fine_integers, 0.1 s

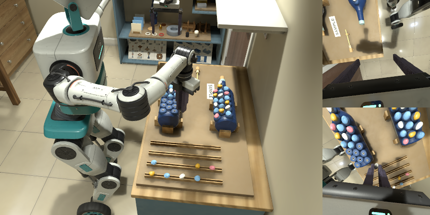R 482 -144 184, 1 0 -100, 75 -66 1, 15. L 431 383 253, 0 0 -100, -99 12 0, 128. Base. Camera 385 -976 988, 1 72 -69, 100 -1 0
48151,-14367,18403,28575,12894,71,1523,43070,38281,25350,-20823,23517,35,12800,0,0,0

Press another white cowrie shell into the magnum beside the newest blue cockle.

44329,-9622,18603,28848,12565,3,0,43076,38290,25333,-20819,23517,24,12800,16,-4,-4
